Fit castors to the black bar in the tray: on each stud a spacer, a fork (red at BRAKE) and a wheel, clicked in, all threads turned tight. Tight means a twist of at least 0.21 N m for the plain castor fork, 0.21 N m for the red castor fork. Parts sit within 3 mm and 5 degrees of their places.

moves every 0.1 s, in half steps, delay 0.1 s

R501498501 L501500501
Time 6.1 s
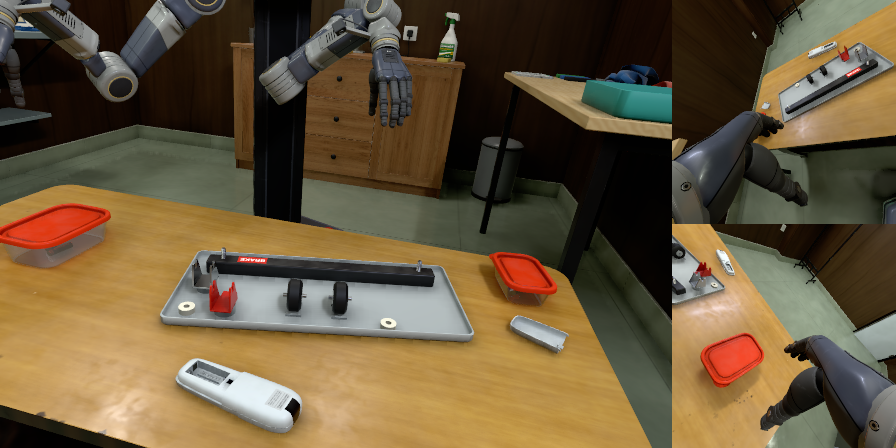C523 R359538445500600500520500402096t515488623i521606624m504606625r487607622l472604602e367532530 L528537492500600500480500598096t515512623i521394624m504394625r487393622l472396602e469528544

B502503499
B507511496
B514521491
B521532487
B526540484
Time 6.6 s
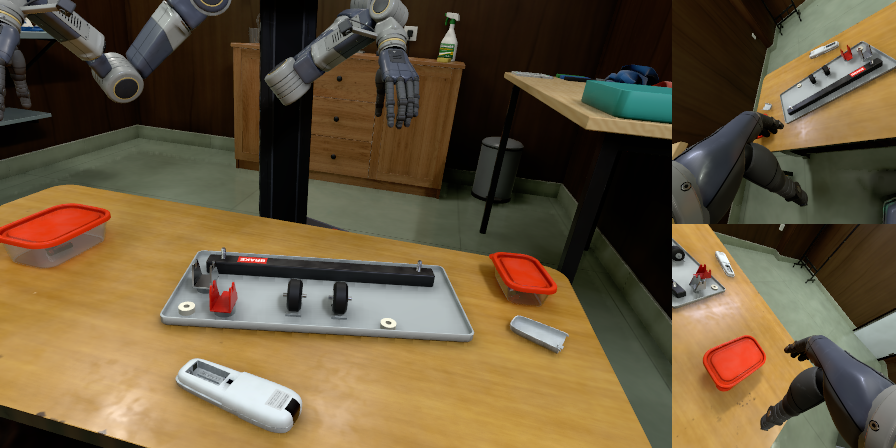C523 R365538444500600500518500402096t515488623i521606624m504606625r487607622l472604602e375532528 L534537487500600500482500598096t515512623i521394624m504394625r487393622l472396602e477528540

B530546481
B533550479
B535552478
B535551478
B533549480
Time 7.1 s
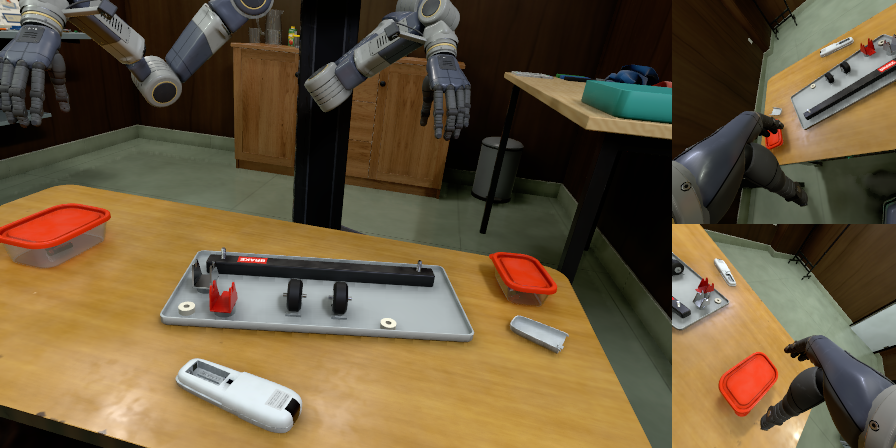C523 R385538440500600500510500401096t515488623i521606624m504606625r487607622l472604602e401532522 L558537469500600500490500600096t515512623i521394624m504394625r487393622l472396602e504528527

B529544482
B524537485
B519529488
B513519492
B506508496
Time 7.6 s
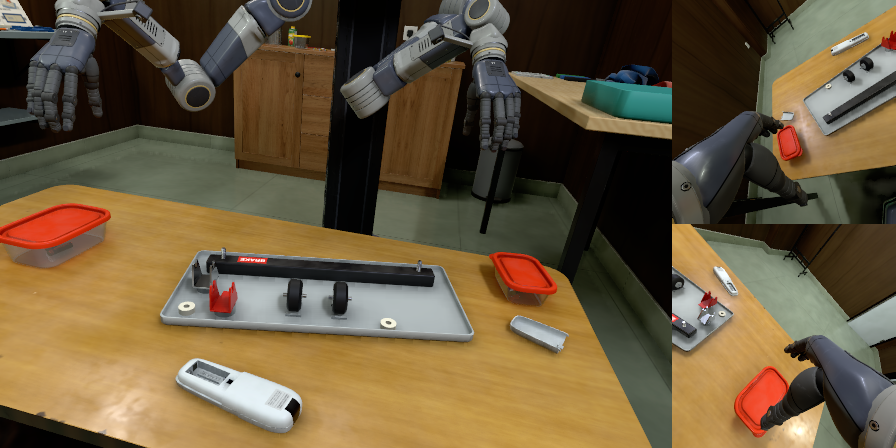C523 R399538435500600500505500400096t515488623i521606624m504606625r487607622l472604602e419532517 L572537456500600500495500600096t515512623i521394624m504394625r487393622l472396602e522528516

hold
hold
hold
hold
hold
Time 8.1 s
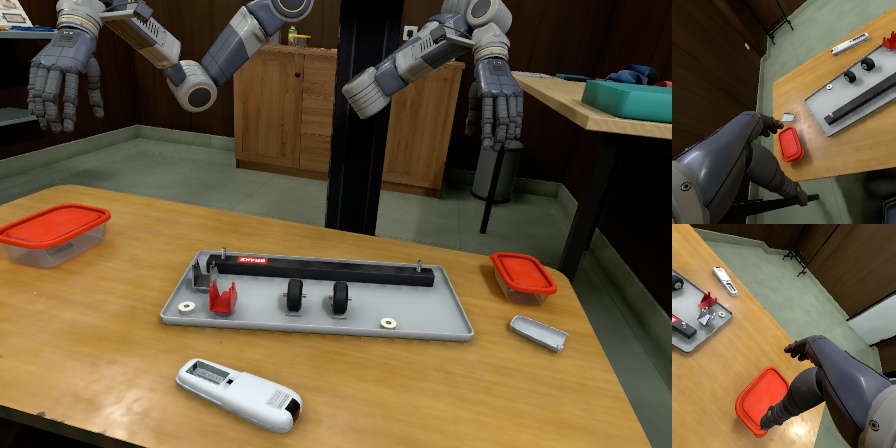C523 R398538436500600500504500400096t515488623i521606624m504606625r487607622l472604602e419532517 L572537455500600500496500600096t515512623i521394624m504394625r487393622l472396602e522528516

hold
hold
hold
R501504501e500506500 L501506501e500506500
R501518501e500520500 L501520501e500520500
R501534501e500536500 L501534501e500536500
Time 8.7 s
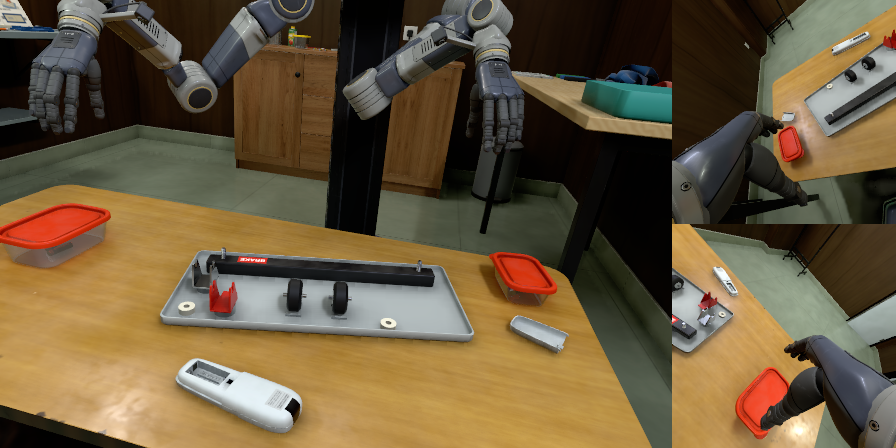C523 R399540435500600500505500400096t515488623i521606624m504606625r487607622l472604602e419534517 L572539455500600500496500600096t515512623i521394624m504394625r487393622l472396602e522530516

R501546501e503544500 L501546501e501546504
R501550501e504548501 L501552501e503548508
R501546501e503544500 L501548501e501546507
R501542501e500542500 L501542501e500542503
R501538501e500540500 L501540501e500540500
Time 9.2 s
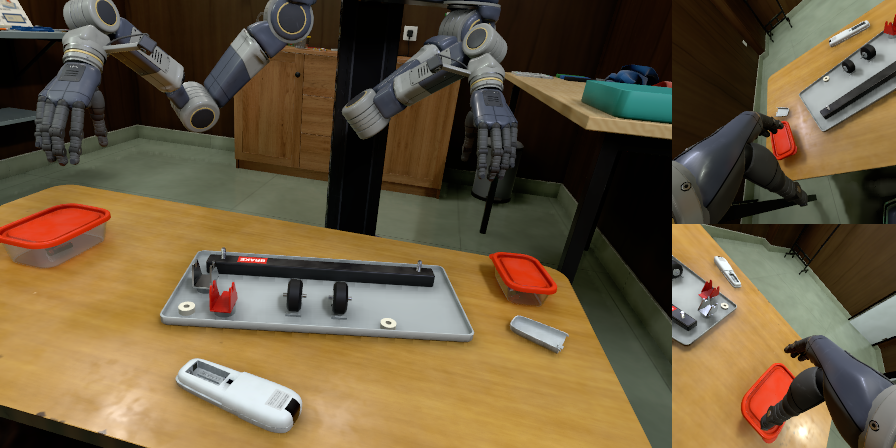C523 R398553435500600500505500400096t515488623i521606624m504606625r487607622l472604602e420547518 L572552455500600500495500600096t515512623i521394624m504394625r487393622l472396602e523543517

R503536503e500540500 L501538501e499540499
R503534503e499540499 L501538501e500538497
R501528501e494536497 L501530501e497534492
R500514500e494522497 L501514501e497520489
R501502501
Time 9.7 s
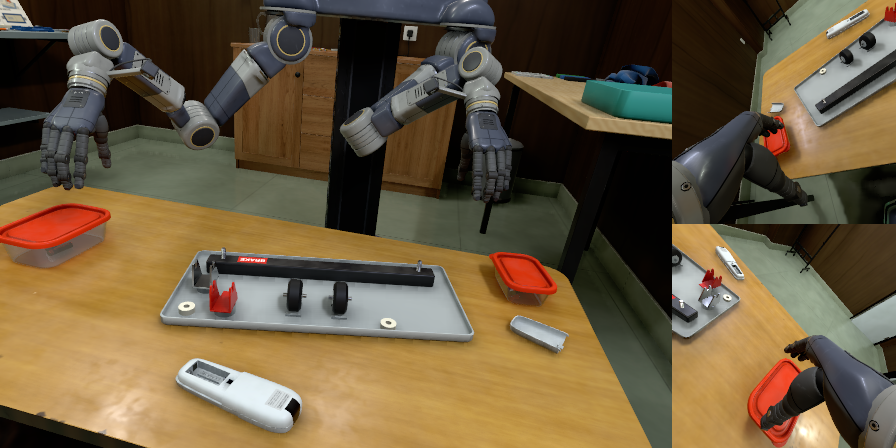C523 R399562435500600500504500400096t515488623i521606624m504606625r487607622l472604602e419556517 L572560455500600500496500600096t515512623i521394624m504394625r487393622l472396602e522552516

hold
hold
L501502501
hold
hold
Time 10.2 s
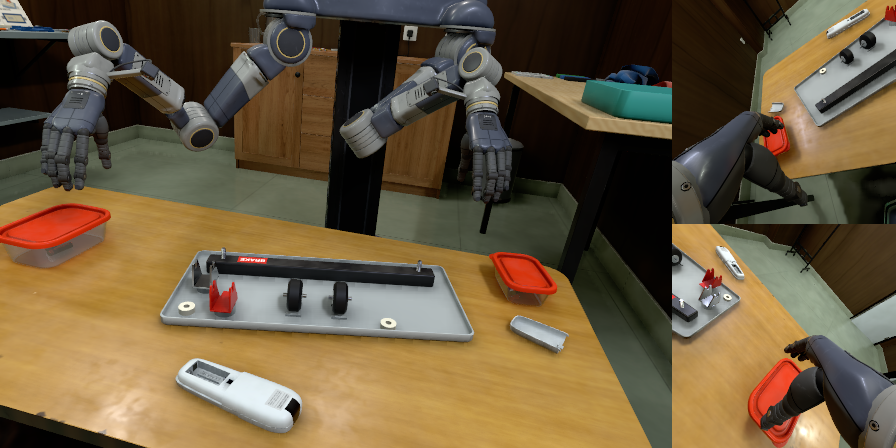C523 R399562435500600500505500400096t515488623i521606624m504606625r487607622l472604602e419556517 L572560455500600500496500600096t515512623i521394624m504394625r487393622l472396602e522552516

L499494496499500501500
L497488486494500503500e503502491
L496482479492500503500e508504489
L493474470489500503500e508504486
L488466463486500506500e510504479
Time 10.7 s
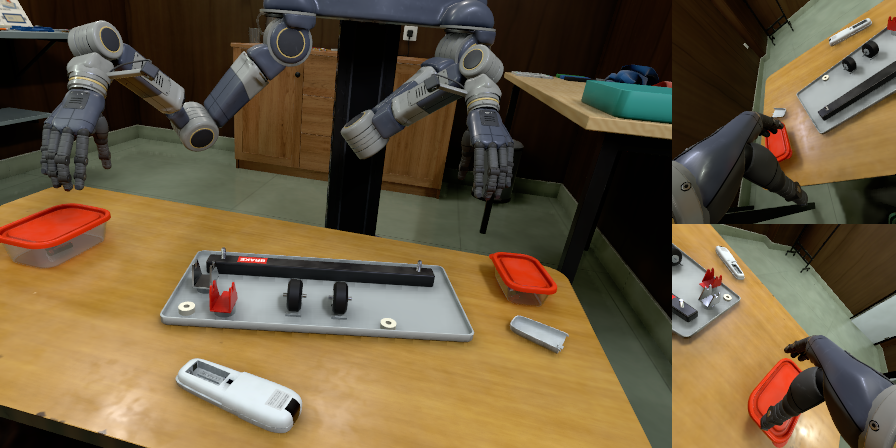C523 R399562435500600500505500400096t515488623i521606624m504606625r487607622l472604602e419556517 L571557451499600496496504600096t515512623i521394624m504394625r487393622l472396602e523552514

L485458458483500506500e514504474
L484452453480500506500e517506472
L481446451479500507500e519506469
L478440448479502507500e524504464
L475434448479504507500e528504463
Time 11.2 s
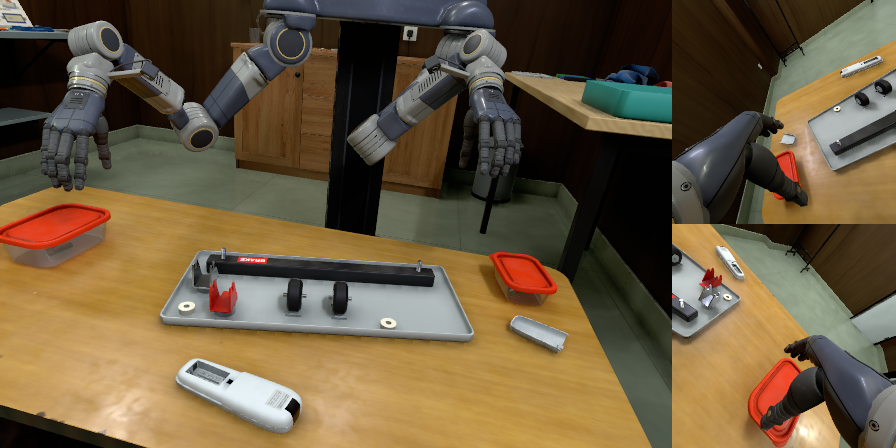C523 R399562435500600500505500400096t515488623i521606624m504606625r487607622l472604602e419556517 L565543436493597477495522597096t515512623i521394624m504394625r487393622l472396602e528553504

L471432449479504507500e532506461
L468432452479504507500e536508460
L464434457480506506500e539508460
L460440461482508504500e543508461
L456446465486508503500e549508461
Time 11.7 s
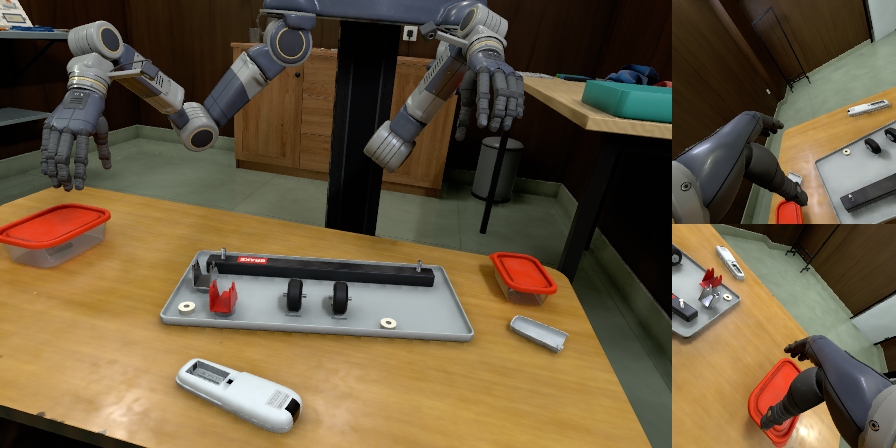C523 R399562435500600500504500400096t515488623i521606624m504606625r487607622l472604602e419556517 L555524422486591461499540592096t515512623i521394624m504394625r487393622l472396602e538554493

L453456468490508502500e553506463
L453468471493510501500e556506465
L454482475496510499500e559506468
L456496479500508497500e561506472
L457510481504506499500e561504475
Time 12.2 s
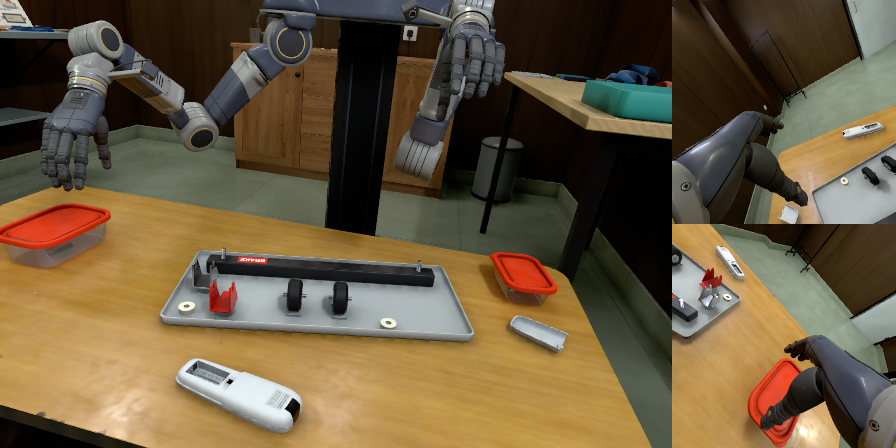C523 R399562435500600500505500400096t515488623i521606624m504606625r487607622l472604602e420556517 L542517414484589458507543590096t515512623i521394624m504394625r487393622l472396602e554555483

L463526483508504497500e563504478
L469540486511504494500e563504481
L476550488514502494500e562502485
L484560490517498494500e561500489
L491566492517496494500e557500494
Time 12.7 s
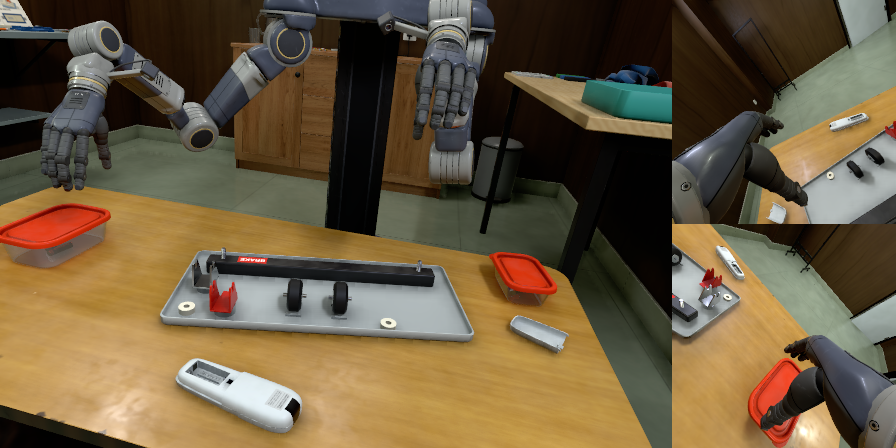C523 R399562435500600500505500400096t515488623i521606624m504606625r487607622l472604602e419556517 L534529410489595470510532594096t515512623i521394624m504394625r487393622l472396602e571556479

L500572494520494494500e554500497
L506574497520494494500e552498498
L513572498520492494500e548498499
L518570501518490496500e542498502
L518566504516490496500e538498504
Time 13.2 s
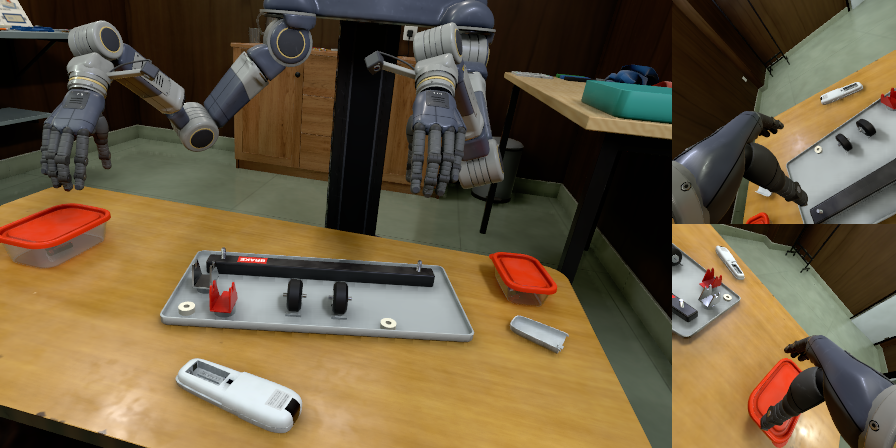C523 R399562435500600500505500400096t515488623i521606624m504606625r487607622l472604602e419556517 L536550409496599487504513599096t515512623i521394624m504394625r487393622l472396602e585555479

L520560505516492496500e534498502
L520552505514492497500e528498503
L520542505511492497500e523498503
L517532505508494497500e517498503
L511522506506496497500e510498501
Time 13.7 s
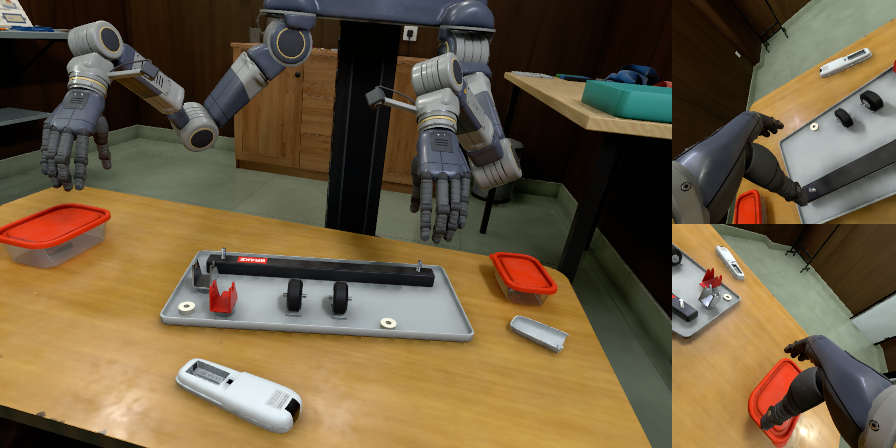C523 R399562435500600500505500400096t515488623i521606624m504606625r487607622l472604602e419556517 L541564411499600499497501600096t515512623i521394624m504394625r487393622l472396602e592555480

L506512503e506498500
L503504503
hold
L501498501
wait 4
L503498503
hold
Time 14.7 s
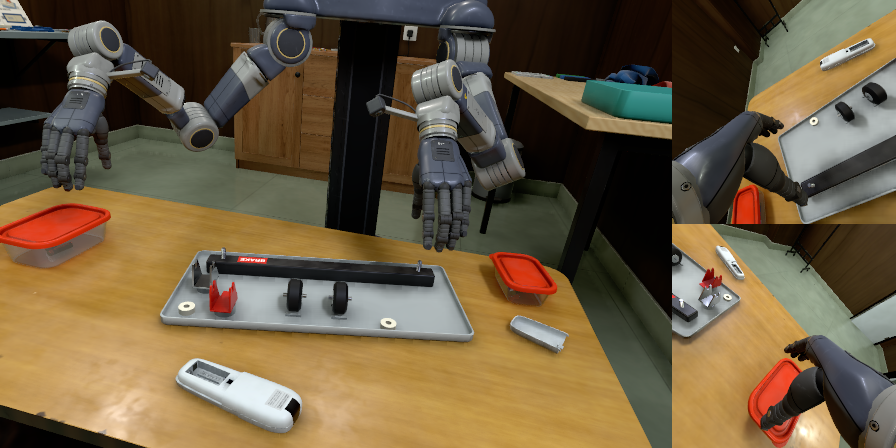C523 R399562435500600500505500400096t515488623i521606624m504606625r487607622l472604602e419556517 L542565411500600500496500600096t515512623i521394624m504394625r487393622l472396602e593555480

L501498501
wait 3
Li501500500r500507501l500501501
Li502500500m501500500r500533498l502518507
Lm502500500r502562474l505549500
Li502500500r502556453l507563474
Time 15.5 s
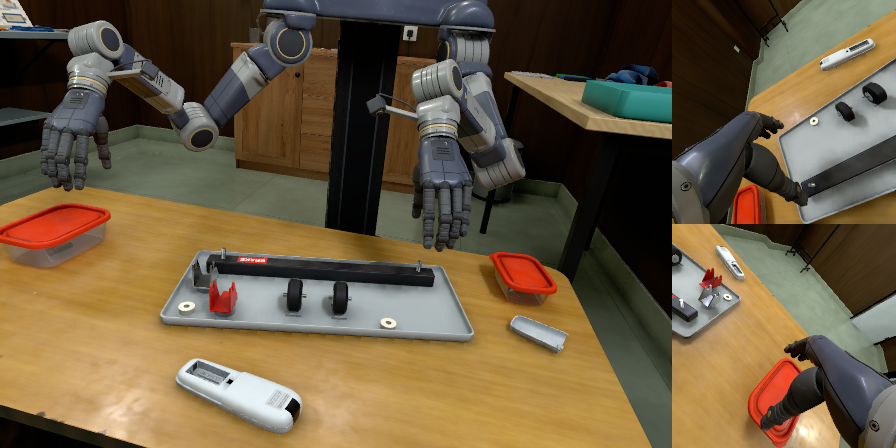C523 R399562435500600500505500400096t515488623i521606624m504606625r487607622l472604602e419556517 L542565411500600500496500600096t515512623i522395624m504394625r487414622l473406607e593555480

Lr503533451l505545455
Lr502508471l503518458
hold
Ll501500496
Lr500499496l501499497
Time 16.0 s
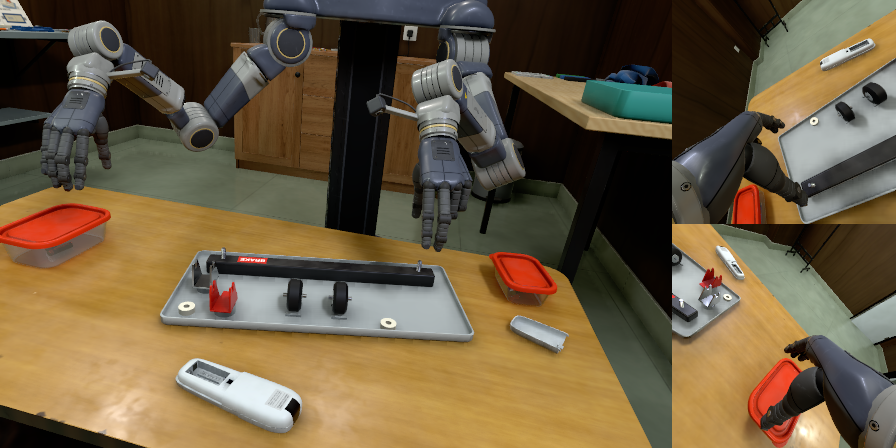C523 R399562435500600500505500400096t515488623i521606624m504606625r487607622l472604602e419556517 L542565411500600500496500600096t515512623i524395624m506394625r490461570l478462562e593555480

Ri501500500r500494501l500499500
Ri502500500m501500500r500467498l502482507 Lr500500498l500500498
Rm502500500r502438474l505451500 Lr500500499l500500499
Ri502500500m502500500r502444453l507437475
Rr503467451l505454453
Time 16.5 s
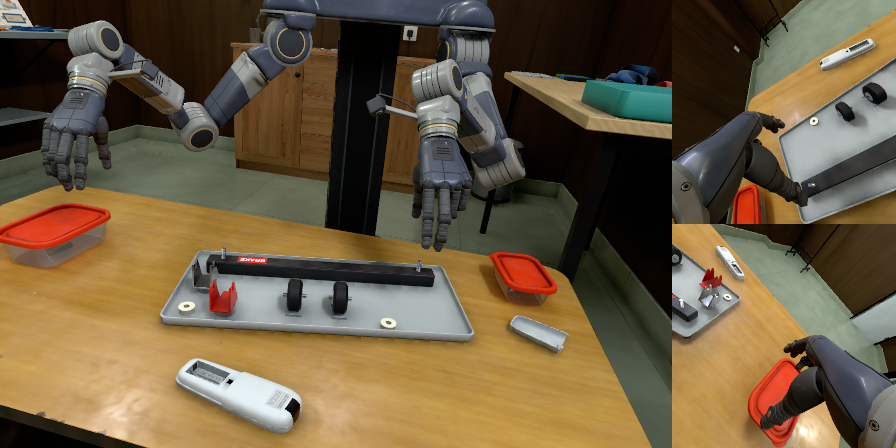C523 R399562435500600500505500400096t515488623i523605624m505606625r487557610l474570608e419556517 L542565411500600500496500600096t515512623i524395624m506394625r490460567l479461560e593555480

Rr502492471l503482460
Rl500499479
Rl501500496
R504498499500498500500t500507501i500490501m500492500r500501496l501501496 L499498499t500493501i500510501m500508500
R510498496500494500500t500512501i500485501m500488500 L496498493t500488501i500515501m500512500
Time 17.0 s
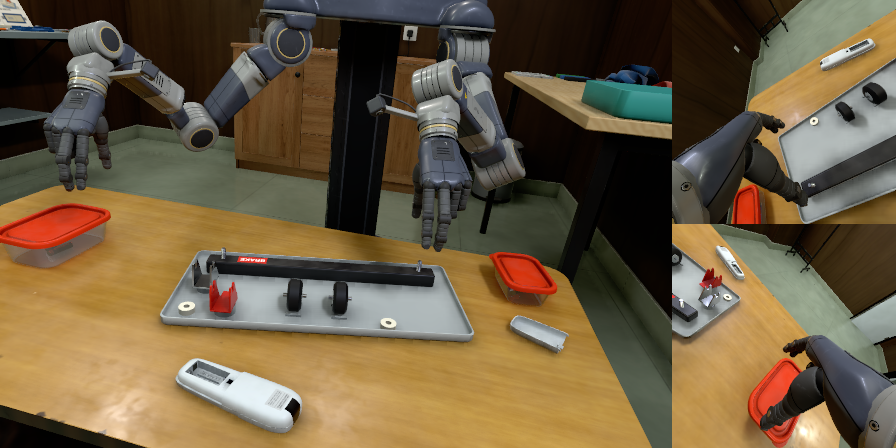C523 R399562435500600500505500400096t515488623i524605624m506606625r490539570l479538562e419556517 L542565411500600500496500600096t515512623i524395624m506394625r490460567l479461559e593555480

R525498488500482500500t500512501i500486500m500488500l500501498 L484504476t500488501i500514500m500512500
R548498477500464500500t500513500i500489500m500488500 L467518454t500487500i500511500m500512500
R569498464500450500500t500513500i500488500m500488500 L457534438t500487500i500512500m500512500
R583498455500440500500t500513500i500488500m500488500 L454550433t500487500i500513500m500512500
R587498454500436500500t500511500i500495500m500488500 L460550441t500487500i500512500m500512500
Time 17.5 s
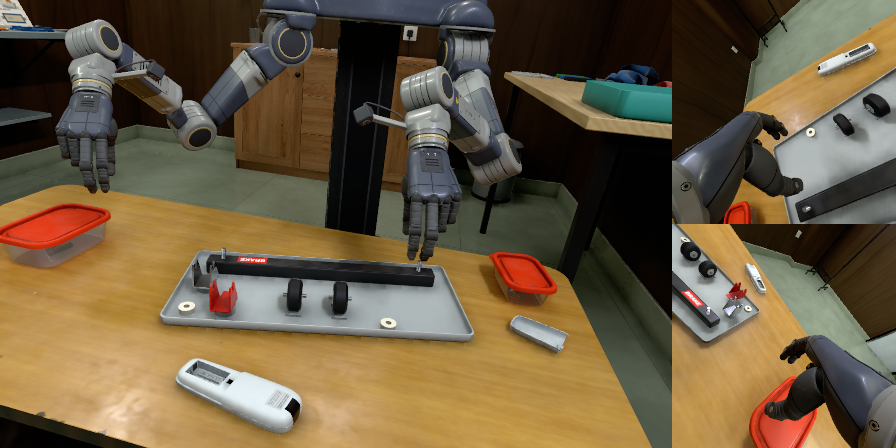C523 R411562429500600501535500406062t515508624i524583625m506587625r490540567l479539560e419553510 L534571400500600500496500600062t515492624i524417625m506414625r490460567l479461559e585550474

R590498454500436500500t500504500i500496500m500495500 L474536464499498501500t500489500i500505500m500512500
R590498454499434499500t500503500m500495500 L489518483t500491500i500505500m500507500
R590502454499434499500t500502500i500497500r500500499e506464433 L497506497499500501500t500498500m500505500
R590514454500436500500t501522496i499489498m500488497r500500497l500500498 Lt500498500i500503500m500503500
R589534452499436501500t500505499i500497499m500497499r500500499l500500499 Lt501489498i499506499m500507498r500500499
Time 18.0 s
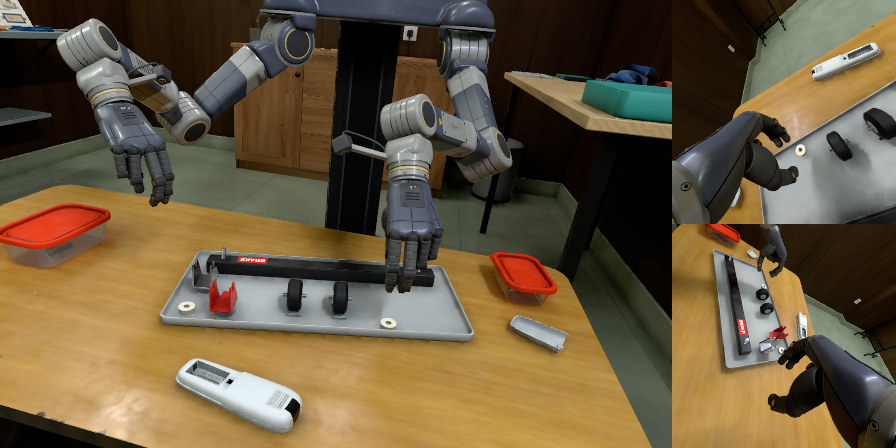C523 R435563416500600501583500445046t515516624i524577625m506577625r490540566l479539560e421545492 L529578393500600500495500600038t515480624i524427625m506427625r490460567l479461559e582549473

R587552454499438499500t500498500i500502500m500502500l500500501 Lt500499500i500501500m500501500
R579562460499442499500r500500501l500500501 Lt501487497i499507499m500507498l500500499
R560552470497454500500 Lt499504501i500498501m500498501l500500501
R537532483499474501500 Ll500500501
R517514491500488500500 Ll500500501
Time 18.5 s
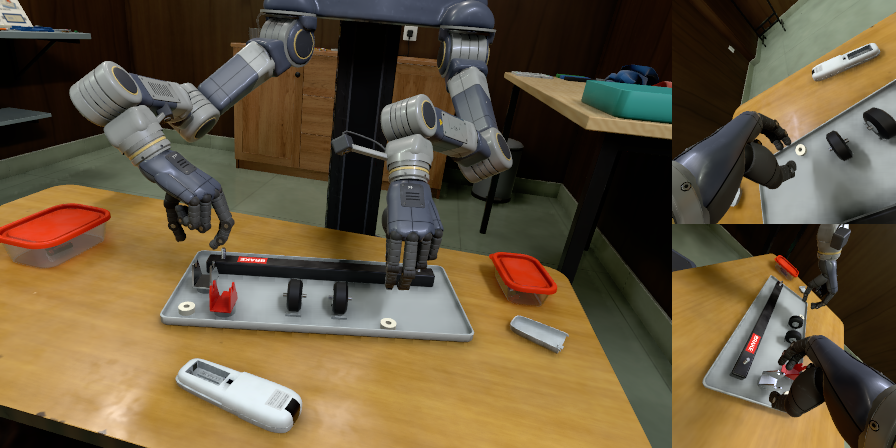C523 R455577405500600500600500493044t515518624i524576625m506577625r490540566l479539560e432540477 L529578393500600500495500600026t515472623i523432625m506432624r490460566l479461559e582549473

hold
R501500501
hold
hold
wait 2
R501496504
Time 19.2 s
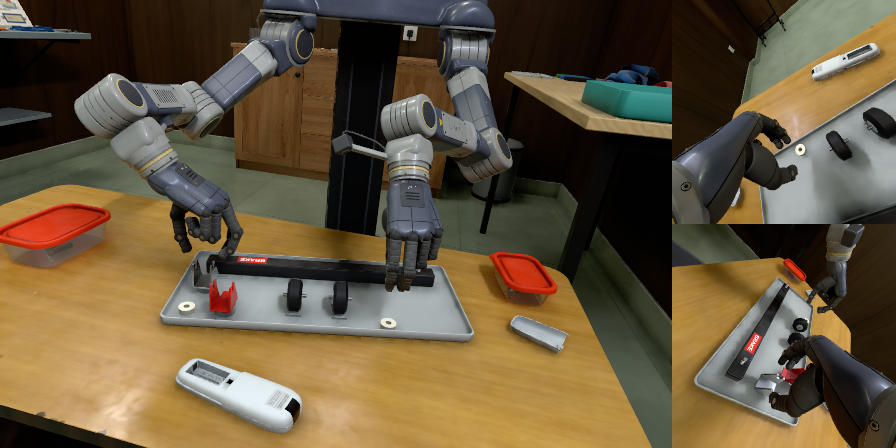C523 R457578404500600500600500496044t515517624i524576625m506577625r490540566l479539560e432539476 L529578393500600500495500600033t515477625i523429626m506429625r490460566l479461560e582549473

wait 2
R501498501
hold
L501500501
L500512500
L499526501500502500500
L499544501
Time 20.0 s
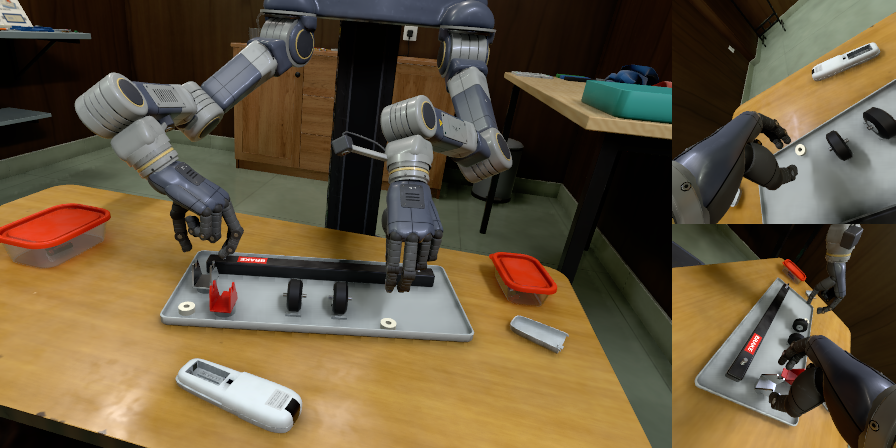C523 R457578404500600500600500496044t515517624i524576625m506577625r490540566l479539560e432539476 L529580393500600500495500600033t515477625i523429626m506429625r490460566l479461560e581550474

L501558501
L500552503e502512510
L500536503
L501516501
R501498501 L500504506
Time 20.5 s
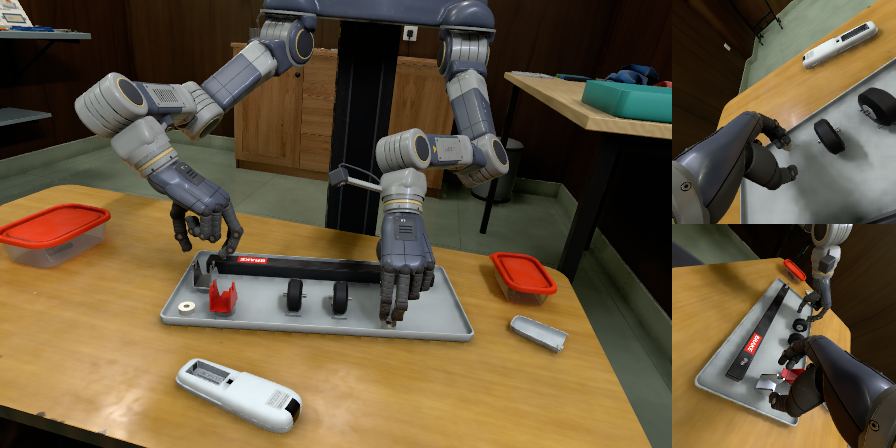C523 R457578404500600500600500496044t515517624i524576625m506577625r490540566l479539560e432539476 L529592393500600500496500600033t515477625i523430626m506429625r490460566l479461560e582553476

L499504518i501499500
L496504530
L496504535
L496502535
L496498524
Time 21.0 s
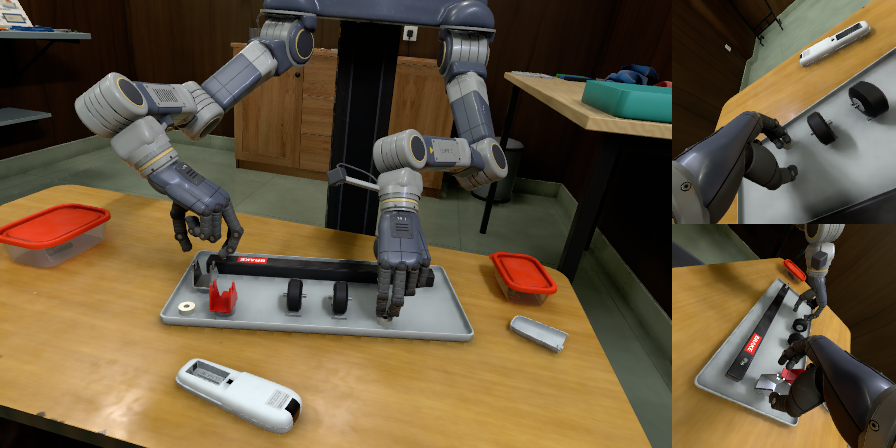C523 R457578404500600500600500496044t515517624i524576625m506577625r490540566l479539560e432539476 L528592398500600499496501600034t515478625i524428626m506429625r490460566l479461560e583557480

L500496508i500501499
L503494480
L504492456
L501494465
Li500500501
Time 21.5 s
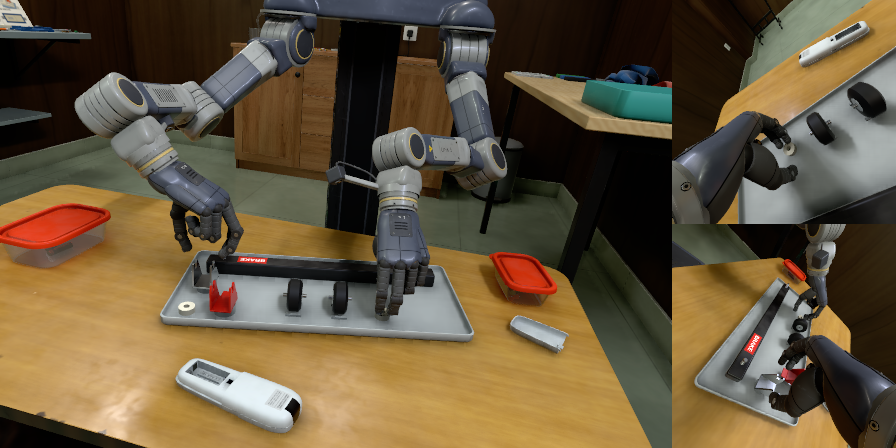C523 R457578404500600501600500496044t515517624i524576625m506577625r490540566l479539560e432539476 L528591394500600500496500600034t515478625i524429625m506429625r490460566l479461560e581553476

hold
hold
L503510500
L501520499
L500516500497500500500
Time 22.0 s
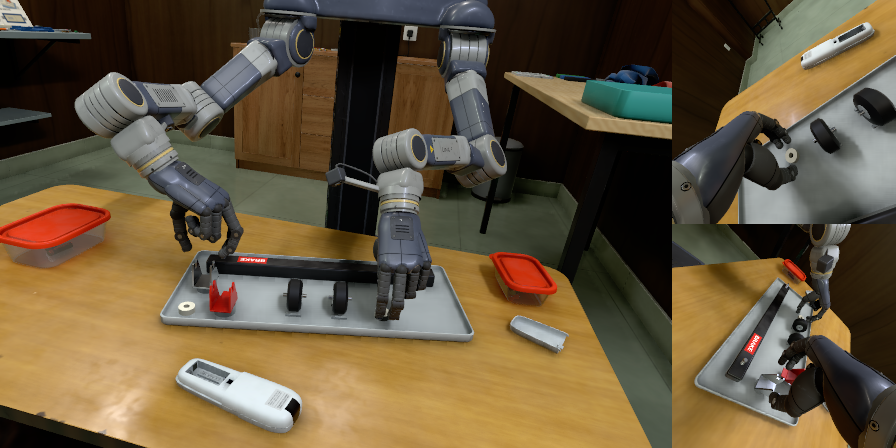C523 R457578404500600500600500496044t515517624i524576625m506577625r490540566l479539560e432539476 L528593394500600500496500600034t515478625i524429626m506429625r490460566l479461560e581554477

L500508500
L501502501
Lt501500500
Lt501495500i500505500m500504500
Lt501487500i500513500m500512500
